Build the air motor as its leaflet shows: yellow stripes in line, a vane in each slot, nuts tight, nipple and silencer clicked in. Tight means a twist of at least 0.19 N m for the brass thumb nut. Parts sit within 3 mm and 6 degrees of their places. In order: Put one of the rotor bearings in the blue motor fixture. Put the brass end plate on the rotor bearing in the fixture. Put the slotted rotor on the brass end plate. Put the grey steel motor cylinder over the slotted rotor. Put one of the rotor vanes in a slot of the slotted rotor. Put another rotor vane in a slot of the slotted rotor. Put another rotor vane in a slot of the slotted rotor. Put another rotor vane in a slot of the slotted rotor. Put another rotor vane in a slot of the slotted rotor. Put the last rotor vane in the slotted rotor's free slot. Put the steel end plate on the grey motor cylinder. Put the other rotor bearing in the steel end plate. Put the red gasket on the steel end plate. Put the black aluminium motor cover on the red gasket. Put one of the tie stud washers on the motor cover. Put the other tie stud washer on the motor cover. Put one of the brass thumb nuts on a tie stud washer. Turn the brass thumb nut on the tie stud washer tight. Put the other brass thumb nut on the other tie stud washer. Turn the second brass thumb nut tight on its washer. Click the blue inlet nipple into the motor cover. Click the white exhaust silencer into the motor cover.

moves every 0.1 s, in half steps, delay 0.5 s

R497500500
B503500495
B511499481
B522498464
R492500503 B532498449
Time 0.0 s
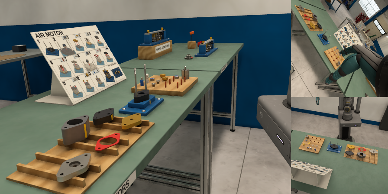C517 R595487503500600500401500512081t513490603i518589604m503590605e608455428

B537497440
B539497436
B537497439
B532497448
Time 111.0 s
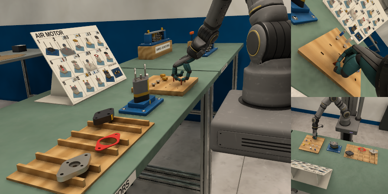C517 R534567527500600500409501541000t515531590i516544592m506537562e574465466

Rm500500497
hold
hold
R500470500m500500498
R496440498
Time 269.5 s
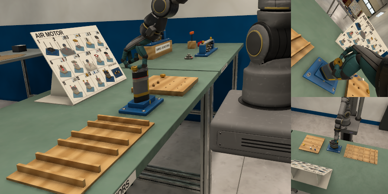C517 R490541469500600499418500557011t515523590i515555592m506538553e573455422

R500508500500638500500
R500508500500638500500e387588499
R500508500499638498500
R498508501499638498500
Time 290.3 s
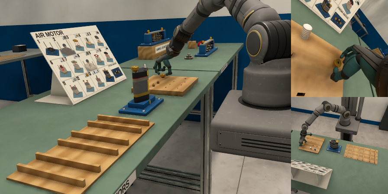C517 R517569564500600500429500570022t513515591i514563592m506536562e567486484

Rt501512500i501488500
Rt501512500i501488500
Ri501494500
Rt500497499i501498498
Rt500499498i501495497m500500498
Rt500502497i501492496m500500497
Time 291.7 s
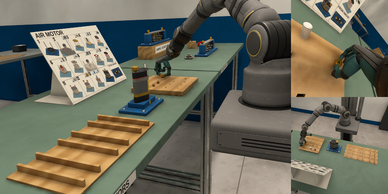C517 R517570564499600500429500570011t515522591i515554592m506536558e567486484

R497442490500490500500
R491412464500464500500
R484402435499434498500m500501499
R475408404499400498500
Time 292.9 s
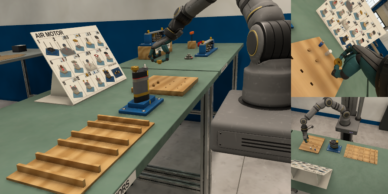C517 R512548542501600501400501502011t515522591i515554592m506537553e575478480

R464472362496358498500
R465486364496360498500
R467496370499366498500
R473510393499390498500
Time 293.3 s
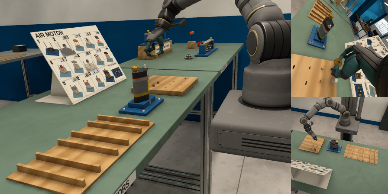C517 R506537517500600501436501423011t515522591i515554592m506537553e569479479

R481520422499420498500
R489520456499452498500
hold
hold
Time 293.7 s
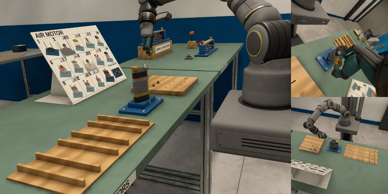C517 R501534498500600501498501400011t515522591i515554592m506537553e559480477

hold
hold
hold
hold
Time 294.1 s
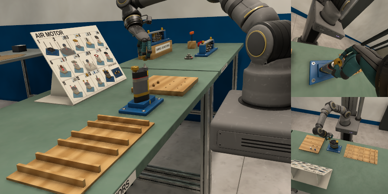C517 R498537486500600500541500409011t515522591i515554592m506537553e554480474

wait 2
R500502500496500501500
R498502501494500502500
R498504501
R498504501
R500504500
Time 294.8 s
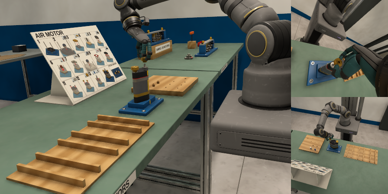C517 R498537486500600500543500410011t515522591i515554593m506537553e553480474

R500506500
R500508500
R500508500
R500506500t499506498i501490495
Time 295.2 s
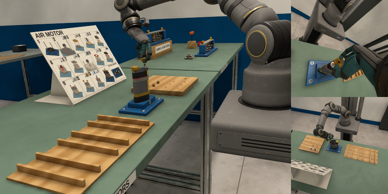C517 R498538486499600498543498410011t515522591i515554593m506537553e553481475

hold
hold
hold
R500502500t500507497i502489494
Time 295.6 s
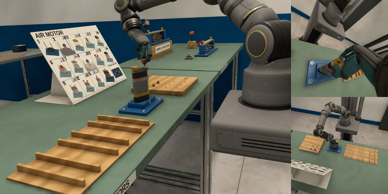C517 R498539485499600498543498410011t515522591i515554593m506537553e553481475

R500504500
R500504500
R500504500498502501500
R500502500498510501500
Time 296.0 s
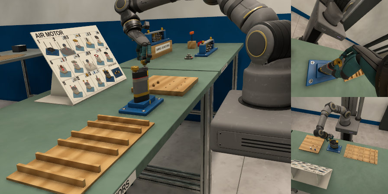C517 R498539485499600498543498410011t514522591i514554593m506537553e553482475

R498502501500522500500e516498508
R498502501500542500500
R498502501500564500500
R498502501500592500500
R497500502500616500500
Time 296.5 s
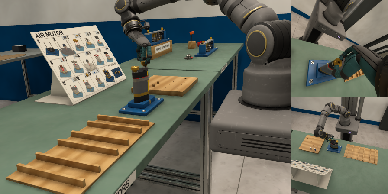C517 R498540485499600497542498409011t514522591i514554592m506537553e554481476

R498500504499632498500
R498500504497638500500
R501500504498640501500
R501500504498642501500
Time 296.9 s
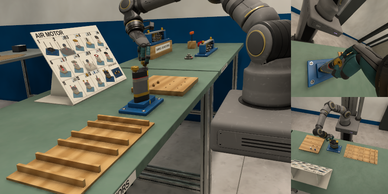C517 R498540485498600498513498401011t514522591i515554592m506537553e560478476

R501500504500642500500
R502500503500642500500
R502500503500642500500
R502502503500640500500
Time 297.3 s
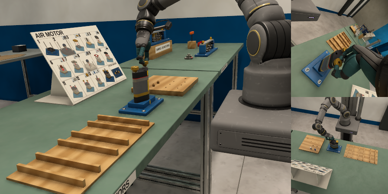C517 R497540486497600499442498419011t514522591i515553592m506537553e571467468

R504500502500626500500
R504500502500612500500
R503498500501602502500e476502411
R502496499501604502500
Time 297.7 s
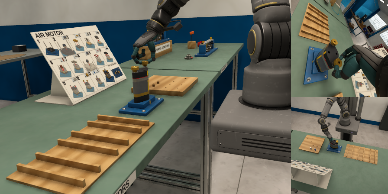C517 R497540486498600501401498484011t514522591i515553592m506537553e575457447

R502498499501610502500
R502502499502622499500
R502504499500630497500
R502504499500638497500
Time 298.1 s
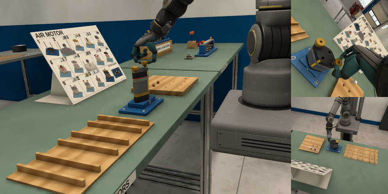C517 R498540487500600502410499544011t514522591i514554592m506537553e573454430

R500504497502640499500
R500504497502642499500
R500504497502642499500
R500504497500642497500
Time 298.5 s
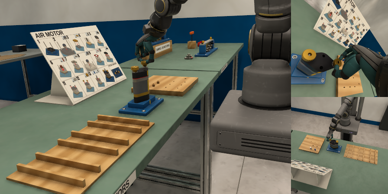C517 R498540487500600502453498588011t514522591i514554593m506537553e556464405

R498504497499642498500
R498504497499642498500e433540610
R498504497499640498500e453508628
R499502498499622498500e471494619
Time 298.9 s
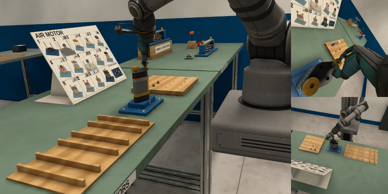C517 R499540486502600501538498592011t514522591i515554592m506537553e535487396

R497500500499598498500e486490598
R497500500500564500500
R498500501500536500500
hold
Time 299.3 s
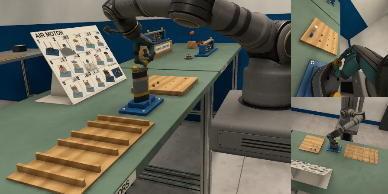C517 R499540486502600499589498547011t514522591i515554592m506537553e522495412

hold
R500500500
R500500500498498501500
R500500500500496503500t500505498i501492497
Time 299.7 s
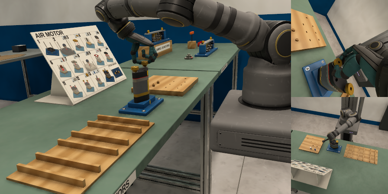C517 R498540485503600498600497494011t514522591i515554592m506537553e520494424

R500500500501494504500t500501500i500498500
R498500501504486505500t500499500i500501500
R498500501504464505500t500498500i500502500
R500500500502436503500t500497500i500502500
R501498502501402502500t500497500i500502500e537460420
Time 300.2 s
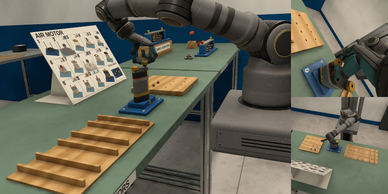C517 R498540485503600498600497491011t514522591i515554592m506537553e520494425

R501496502500378500500t499496500i499504500
R502496503500364500500t499498500
R502496503500358500500i500503500m500500502
R500498503502356499500t500501500m500500505
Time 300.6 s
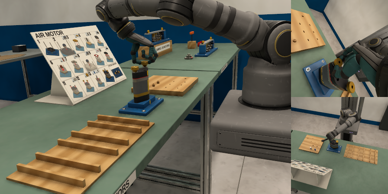C517 R498541486501600500600500502013t514521591i514556592m506537553e521493420

R500498503502354499500
R500500503502354499500i500500499m500500505
R500500503502354499500m500500504
R498500501501354502500m500499504
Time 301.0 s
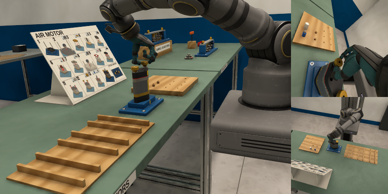C517 R499541486499600499572501569019t513517591i514560592m506537553e531484406

R498502501501360502500
R498506501501378502500
R498508501500398500500
R498510501499412498500
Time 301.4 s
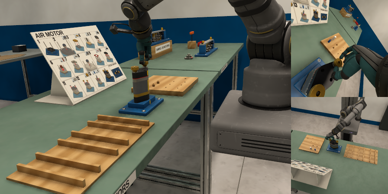C517 R499540486500600499510501600018t513518591i514560592m506537559e549468404

R500510500499416498500
R500508503500414500500
R498502504501410502500
R495500504501400502500
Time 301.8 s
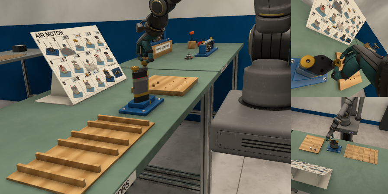C517 R498539486499600500439499579018t513518591i514560591m506536562e570455424

R494498502501384502500
R496498501501370502500
R498498501500360503500
R501498502500356503500e485552631
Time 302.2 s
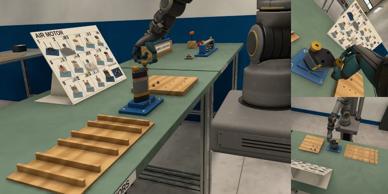C517 R498541486501600499410501543018t513518591i514560591m506536562e574455434

R501500502498356501500
R501500502500358500500
R501502502500358500500
R501502502500358500500
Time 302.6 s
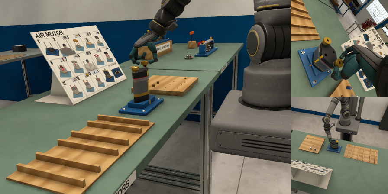C517 R497540486501600500404501470018t513518591i514560591m506536562e573458450

R502502499499358498500
R502500499500372497500
R502500499500394497500
R500498500502428499500
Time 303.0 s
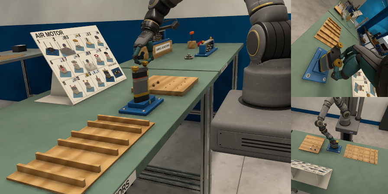C517 R497540486500600500447500415018t513518591i514560591m506536562e567468468

R500498500502460499500
hold
hold
R500500500500498500500
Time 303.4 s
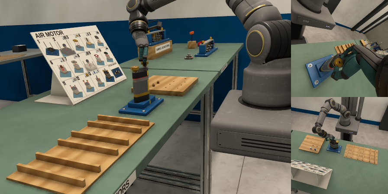C517 R498541486500600499526500404018t513518591i514560591m506536562e556479475

hold
hold
Rt501503499i500498500
R500498500500502500500t501505499i500495500
